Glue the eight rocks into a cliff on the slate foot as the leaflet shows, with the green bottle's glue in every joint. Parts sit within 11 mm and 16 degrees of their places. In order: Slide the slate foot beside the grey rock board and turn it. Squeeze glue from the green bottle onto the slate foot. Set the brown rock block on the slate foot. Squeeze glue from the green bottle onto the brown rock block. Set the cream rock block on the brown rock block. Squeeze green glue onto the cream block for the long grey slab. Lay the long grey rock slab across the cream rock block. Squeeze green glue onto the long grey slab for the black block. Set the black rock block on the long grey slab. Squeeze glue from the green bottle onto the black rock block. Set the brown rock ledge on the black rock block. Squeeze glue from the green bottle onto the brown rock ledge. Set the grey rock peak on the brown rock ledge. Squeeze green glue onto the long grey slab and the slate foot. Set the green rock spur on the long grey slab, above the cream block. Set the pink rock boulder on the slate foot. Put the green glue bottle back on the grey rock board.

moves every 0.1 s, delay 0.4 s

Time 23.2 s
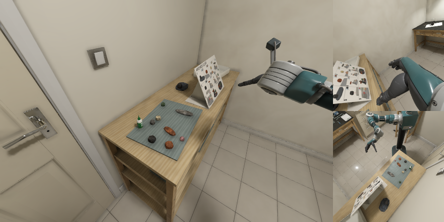C537 R593558374487558581599500515096t515488623i521606624m504606625r487607622l472604602e619541264 E488537

B492447574
B492446575
B493446575
B493446575
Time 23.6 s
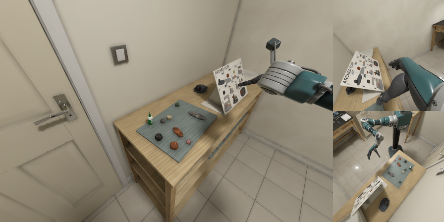C537 R593558374487558581599500515096t515488623i521606624m504606625r487607622l472604602e619541264 E488537

B493447574
B493448573
B493449572
B493450570
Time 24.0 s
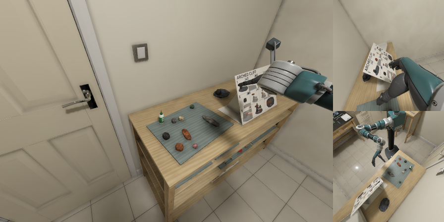C537 R593558374487558581599500515096t515488623i521606624m504606625r487607622l472604602e619541264 E488537

B492451568
B493452566
B493454564
B493456562
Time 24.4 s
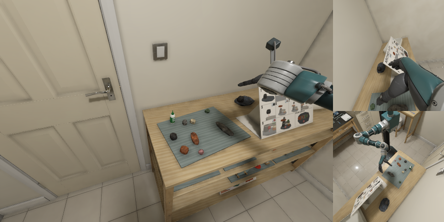C537 R593558374487558581599500515096t515488623i521606624m504606625r487607622l472604602e618541264 E488537

B493458559
B494460555
B495463551
B495466548
